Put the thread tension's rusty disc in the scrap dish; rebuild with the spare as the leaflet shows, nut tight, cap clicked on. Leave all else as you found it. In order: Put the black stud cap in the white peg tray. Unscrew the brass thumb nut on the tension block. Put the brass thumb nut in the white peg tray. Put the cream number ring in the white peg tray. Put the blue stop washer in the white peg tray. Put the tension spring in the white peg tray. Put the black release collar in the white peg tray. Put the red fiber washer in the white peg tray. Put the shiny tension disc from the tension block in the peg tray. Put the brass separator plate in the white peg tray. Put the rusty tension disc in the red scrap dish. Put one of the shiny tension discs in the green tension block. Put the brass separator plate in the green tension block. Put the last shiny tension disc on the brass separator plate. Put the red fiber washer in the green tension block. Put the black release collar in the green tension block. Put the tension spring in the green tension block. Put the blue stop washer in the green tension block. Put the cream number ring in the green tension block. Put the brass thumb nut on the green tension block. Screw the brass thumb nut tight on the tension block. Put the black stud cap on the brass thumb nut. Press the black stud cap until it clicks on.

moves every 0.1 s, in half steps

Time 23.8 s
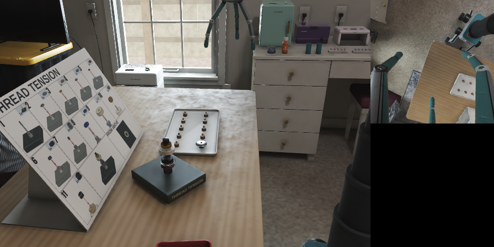C527 R540575559500600500467500406175t500404700i583548700m417548700e625507585

R501498496
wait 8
Rt500502500i498499500m502499500
Rt500504500i495497501m505497501
Rt500522506i481489506m519489506
Rt500522505i481489505m519489505
Rt500522505i481489505m519489505
Rt500523503i480489503m520489503
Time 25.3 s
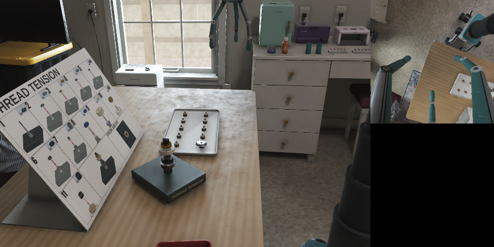C527 R540575559500600500467500406131t500428705i562536705m438536705e625507585

Rt500521502i481489502m519489502
Rt500516500i485492500m515492500
Rt500509499i490494499m510494499
Rt500508498i493496498m507496498
Rt500508498i493496498m507496498
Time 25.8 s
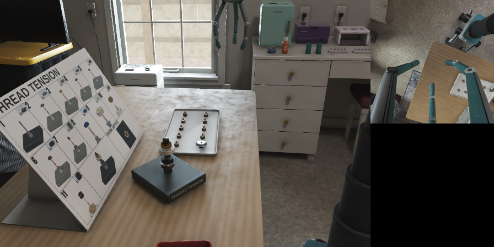C527 R540575559500600500467500406083t500452706i541524706m459524706e625507585

Rt500508498i493496498m507496498
Rt500508498i493496498m507496498
Rt500507497i494496497m506496497
Rt500507497i494497497m506497497
Rt500507497i495497497m505497497
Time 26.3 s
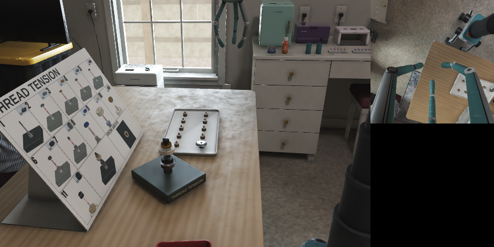C527 R540575559500600500467500406056t500465702i530517702m470517702e625507585

Ri496498498m504498498
R503494495
hold
hold
hold
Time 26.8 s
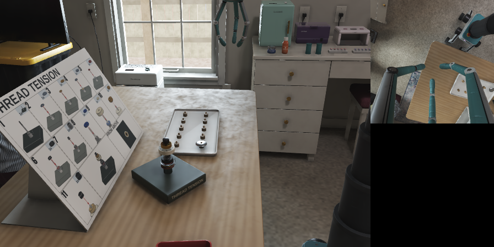C527 R541575559500600500467500406046t500471700i525515700m475515700e625507585

hold
B500502500
B498509500
B495520500
B492532501
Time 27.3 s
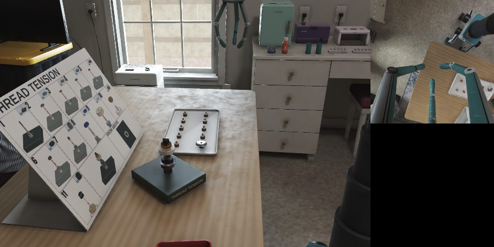C527 R541575557500600499467499406046t500471700i525515700m475515700e625507581

B490543501
B489551501
B487557500
B486560500
B485563501
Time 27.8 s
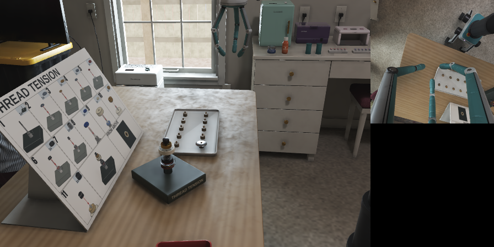C527 R536574522500600500467500406046t500471700i525515700m475515700e620507552

B485563501
B485562501
B486558501
B488553501
B489546501
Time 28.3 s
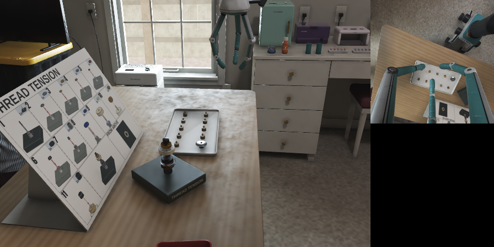C527 R533574490500600500468500405046t500471700i525515700m475515700e618507519

B491537501
B494526500
B497515500
hold
hold
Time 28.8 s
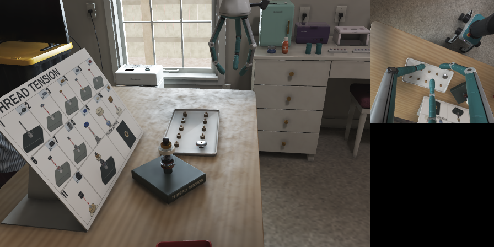C527 R531575480500600500468500405046t500471700i525515700m475515700e617507506

hold
hold
hold
hold
hold
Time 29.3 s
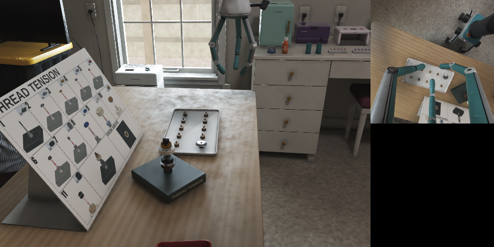C527 R532575481500600500468500405046t500471700i525515700m475515700e616507506

hold
hold
hold
R498486491500496500500t500491488i507504488m493504488
R490478481500492500500t500497473i503501473m497501473
R473480460502486501500t500501470i500500470m500500470
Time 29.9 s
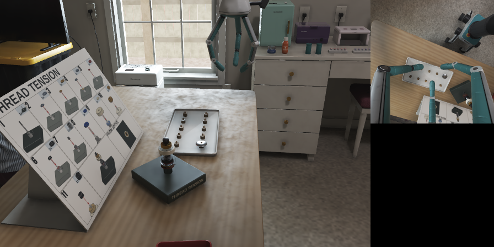C527 R531573479500600500470500405052t500466687i527516687m473516687e615507506

R458492438502484501500t500508481i495497481m505497481
R441506416500480500500t500510493i492496493m508496493
R432518404500480500500t500510499i492495499m508495499
R430526397500480500500t500506499i495497499m505497499
R430528395500480500500t500504500i496497500m504497500
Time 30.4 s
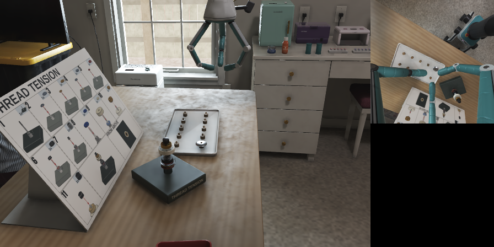C527 R519575463500600500483500401028t500480668i518510668m482510668e598511502

R430530395500478500500t500505498i494497497m506497497
R430528395499478502500t500502500i498499500m502499500
R428528396499478502500
R430528397499478502500e412514442
R428530396501480502500
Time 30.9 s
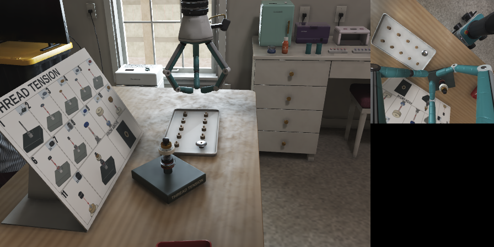C527 R503582441501600500499500400022t500483667i515509667m485509667e576516490

R430530397501480502500
R433532400499480502500
R439534410499480502500
R454542430499480502500
R469546451499482502500
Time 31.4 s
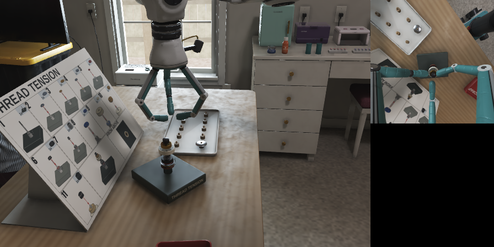C527 R490589422501600500513500401022t500483667i515509667m485509667e559519475

R486540476499486502500
R495528488499490502500
hold
hold
R501500498
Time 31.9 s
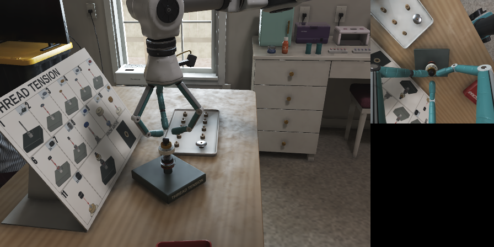C527 R486596418500600500521500402022t500483667i515509667m485509667e558522472

hold
hold
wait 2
R502506499
R502514501
R502520501
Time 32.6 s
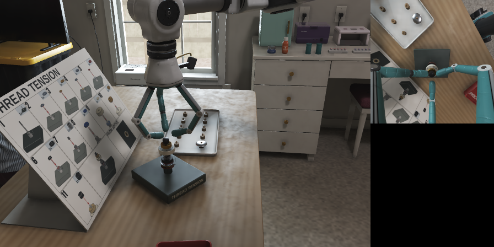C527 R486597418500600500521500402022t500483667i515509667m485509667e558523472

R502516501
R502512499
hold
R501502498
hold
hold
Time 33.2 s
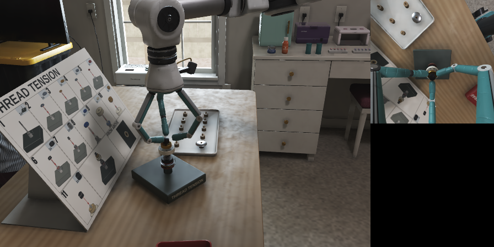C527 R486600419500600500521500402022t500483667i515509667m485509667e558524472

hold
Rt500502500i498499500m502499500
Rt500505500i496497500m504497500
hold
Rt500505500i496498500m501500500
Rt500500499i499500499m502499498
Rt500500499i499500499m503498498
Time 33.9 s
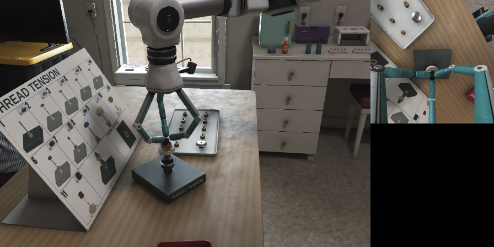C527 R486600419500600500521500402013t500489667i510506667m487507668e558524472

Rt500501499i497499499m505497498
hold
Rt500502500i498499499
R504498499
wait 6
R504500499
R504502499
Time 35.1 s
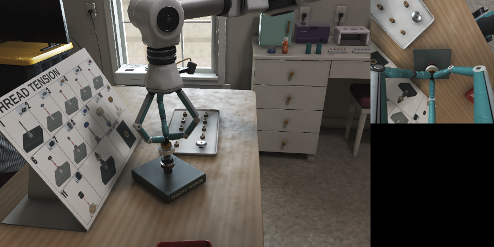C527 R486600418500600500521500402009t500490666i508505666m487507668e558524472

R504506499
R504508501
R504510501
R504512501
R504514501
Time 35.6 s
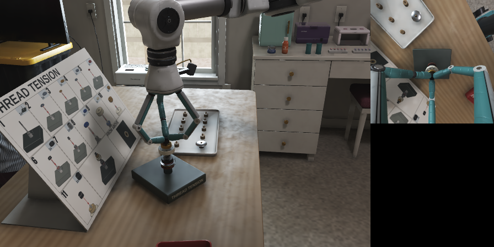C527 R486601418499600500521500402009t500491666i508505665m488506666e558524471

hold
hold
R504510501t500503498i496498499m508496497
R504506499t500508495i490494496m514493494
Rt500512492i485491492m519490490
Rt500512492m519490489
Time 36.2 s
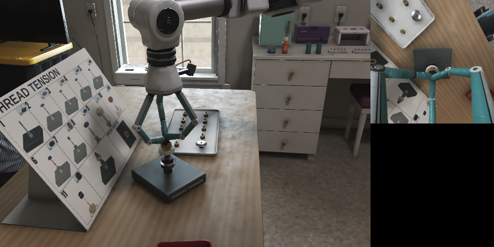C527 R486601418499600500521500402003t500492664i502502662m489507666e558524471

R506502500501498498500t500511494i493495496m517489491
R509498498t500508496i498497498m513490493
R509496498t500506498i500498500m511491495
R509492498t500505498i502499501m509492496
R508490500t500504499i503500502m507494497
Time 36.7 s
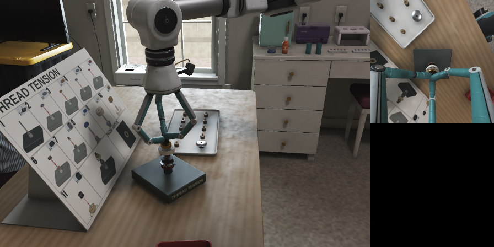C527 R486601418500600500522500402002t500492665i500501662m490506667e558524471

R508488500t500503499i504501502m506495497
R506486500t500501499i505501502m505496496
R504486501t500499500i505501502m505498497
R502486499t500497503i506502504m500501502
R501488496m498502503
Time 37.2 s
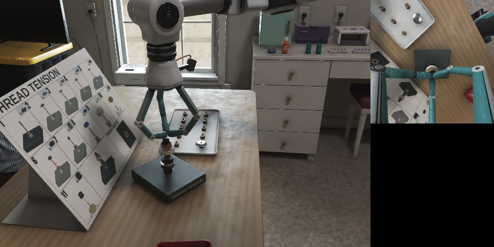C527 R487598419500600500522500402005t500491667i507504666m493504667e558523472

R501490496
hold
hold
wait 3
Rt500495500i505503500m495503500
Rt500493500i506504500m494504500
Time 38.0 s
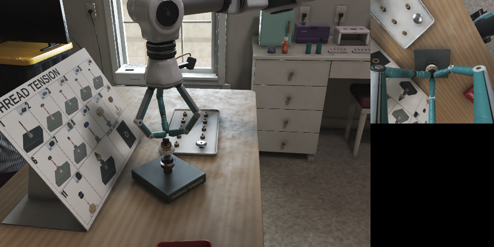C527 R486597418500600500522500403009t500489668i510506668m490505668e558523472

hold
Rm497502500
Ri501500500
hold
R501492498
R501482496
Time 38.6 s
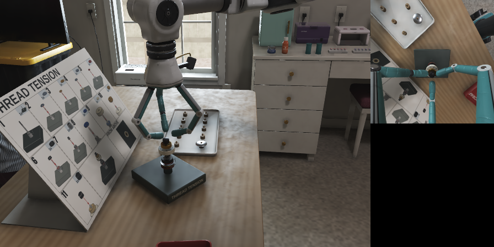C527 R486597419500600500522500403022t500483668i515509668m485509668e558523472

R499478496
hold
R501492498
hold
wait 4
R502494499
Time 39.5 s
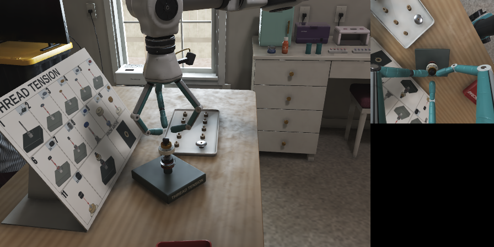C527 R486595418500600500522500403022t500483668i515509668m485509668e557522472

R502490499
R502494499
R502502499
hold
R501504498
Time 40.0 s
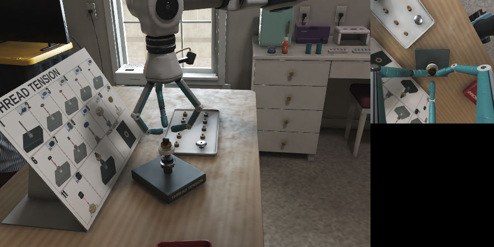C527 R486595419500600500522500403022t500483668i515509668m485509668e558522472

R501500498
hold
hold
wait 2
R503506497
R503516497
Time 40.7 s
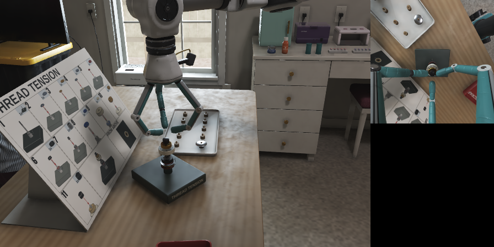C527 R486596419500600500522500403022t500483668i515509668m485509668e558522472

R503520497
R501518496
R501512496
R501508496
hold
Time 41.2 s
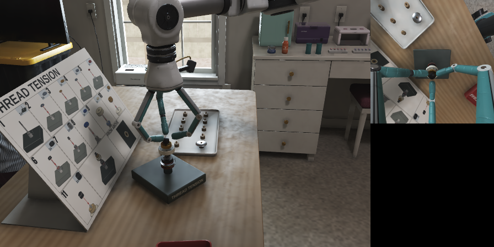C527 R486599419500600500522500402022t500483668i515509668m485509668e558524471

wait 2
Rt500503500i498499500m503498500
Rt500506500i496497500m504497500
Ri496497500m504497500
Rt500505500i496497500m505498500
Rt500502499i498499499m503499499
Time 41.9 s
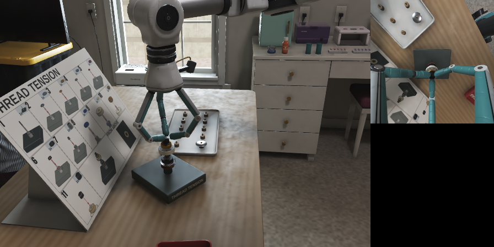C527 R486599418500600500522500403012t500489668i511506668m489506668e558524471

Rt500503498i497499498m503498498
Rt500500499i498500500m501499500
Rt500500501i499500501
R501498498502500501500t500499501
hold
R503500497
R503502497
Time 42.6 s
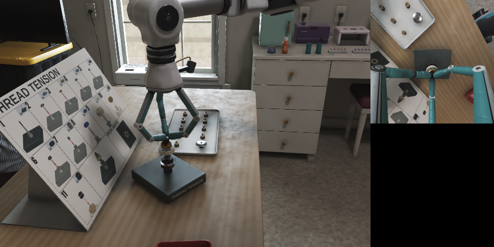C527 R486600419500600500522500403006t500490668i508505668m492505667e558524471

R503504497
R502508499
R502510499
R502512499500500500500m500501502
R502512499
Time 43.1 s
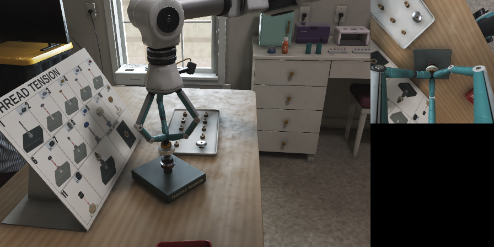C527 R486600418500600500522500403006t500490667i508505667m492504665e558524471

Rm499502504
hold
Rm499502505
Rm498502506
Ri499499500m498503506
Rm498503507
R504506501t500493500i505503500m491507507
R504500501t500490501i508504500m488509508
R502494499t500492500m487510507
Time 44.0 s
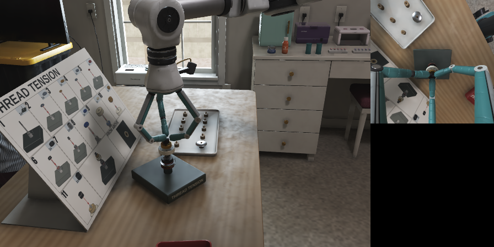C527 R486600419500600500522500402014t500484668i513507668m491505665e558524471

R499486496t500498500i503502500m487509508
R496484493m489507506
R497478495i499500500m502498498
R501484496t500501500m506495495
hold
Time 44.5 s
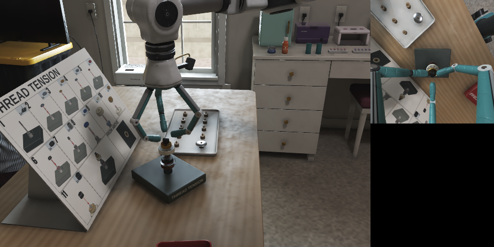C527 R486597418500600500522500403025t500482668i515509668m482511670e557523471

hold
Rm501499499
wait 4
R501506496
R502514494
R503520495
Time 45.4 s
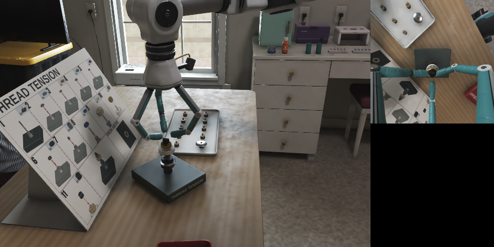C527 R486598418500600500522500403022t500483668i515509668m485509668e557523471

R503518497
R502512499
R501506498
hold
R501500496
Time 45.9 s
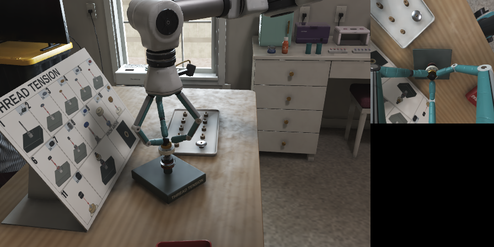C527 R486601418500600500522500403022t500483668i515509668m485509668e558524471

hold
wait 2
Rt500505500i496497500m504497500
hold
Rt500505500i495497500m504498500
Rt500501499i499500499m501500499
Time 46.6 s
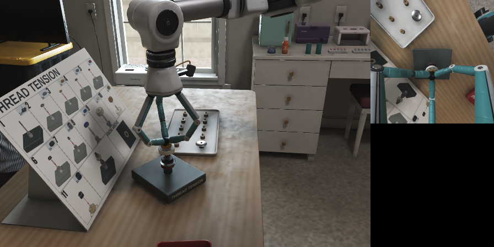C527 R486601418500600500522500403013t500487668i511506668m488507668e558525471

Rt500502498i498499498m503499498
hold
Rt500503499i498499499m503498499
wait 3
R501500496
R501504496
R503506497
R502508499
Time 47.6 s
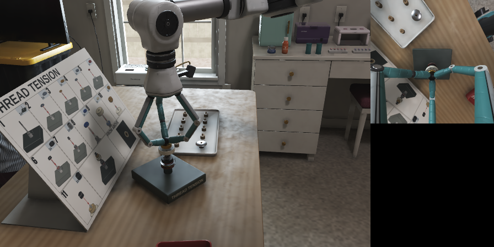C527 R486602418500600500522500403012t500488667i510506666m489507667e558525470

R502510499
R502512499
hold
hold
R503506497
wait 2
Rt500505498i493496497m506495497
R501506496t500511494i487492492m513491492
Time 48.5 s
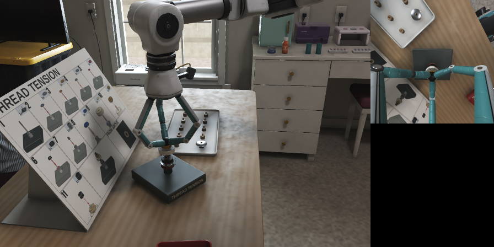C527 R486603418500600500522500402010t500489666i509505666m489506666e558525470

Rt500517490i481489487m519487487
Rt500516490
R501502498t500515491m517488489
R501498498t500514492i482490489m515488490
R501494498
R501492498
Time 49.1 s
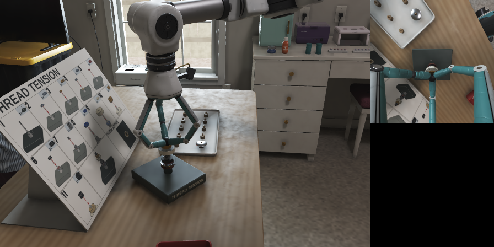C527 R486603418500600500522500403009t500489665i509505665m491506666e558525470

R501488498t500512494i485492491m513489492
R501484498t500509496i488494493m509491494
R501482496
R503486497
R502488499t500508496i490493493m509493494
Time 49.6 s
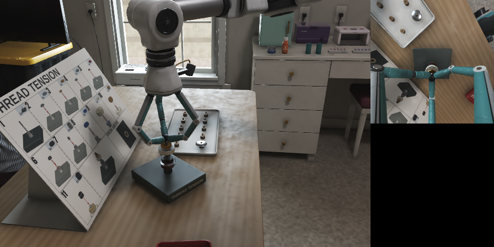C527 R486601418500600500522500403009t500489666i508506666m490505666e557524471

R502488499
R501486498i491493494m510494495
R501486496
hold
R503494497
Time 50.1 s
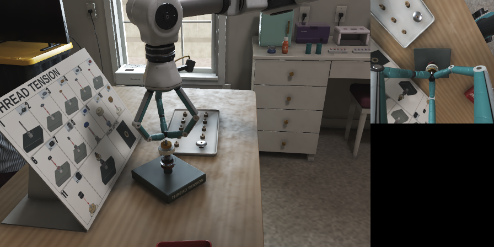C527 R486599418500600500522500403009t500489666i509506666m490506666e557523471

hold
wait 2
R503488503500498500500t500506498i492494495m507494496
R507478514t500505498i493495495m506495496
R517476538500496500500i494495496m506495497
R527486563500494500500t500505498i495496496m505496497
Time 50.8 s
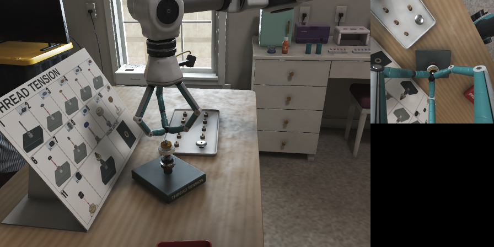C527 R487596420500600500523500403010t500488667i509505666m490505667e559522473

R537500588500494500500
R544510602500494500500m505497497
R546518609500494500500t500504498i496496497
R546520609500494500500m505497498
R546520609501494498500
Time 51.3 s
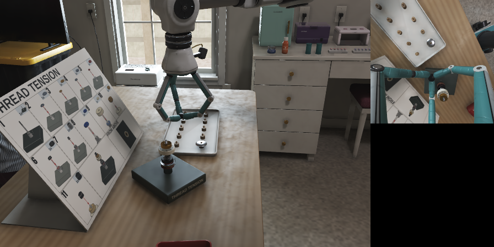C527 R495598442500600500528500404010t500488667i509505666m489505667e573522486

R546520609501492498500m504497498
R546520609
R545520611500494500500
R544526609502494501500
R544536602502492501500
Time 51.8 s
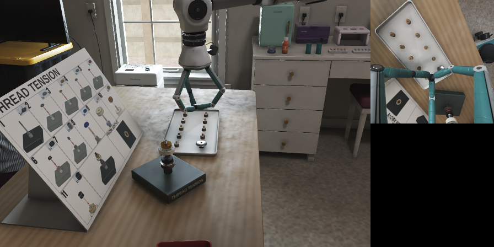C527 R505604467500600500533500405010t500488667i509505666m489505667e589521496

R536556584502492501500
R527572563500494500500
R517576538500494500500
R508568517
R503548503502496501500
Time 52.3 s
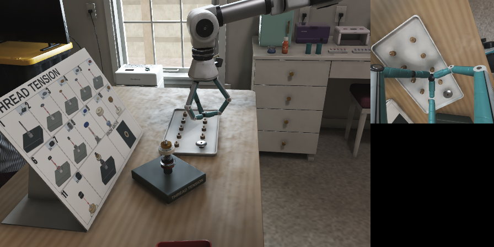C527 R510617480500600500537500407010t500488667i509505666m489505667e595525497

R502532499502496501500
R501514498
hold
hold
hold
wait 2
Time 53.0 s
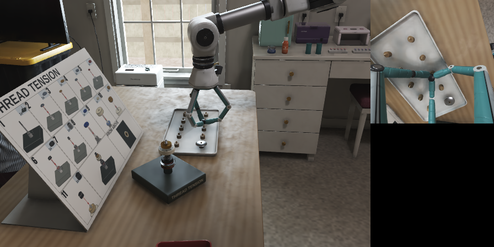C527 R510622480500600500539500408010t500488667i509505666m489505667e595526497

hold
R503502495
R504508493
R504512493
R503512495t500505498i497496498
R503510497
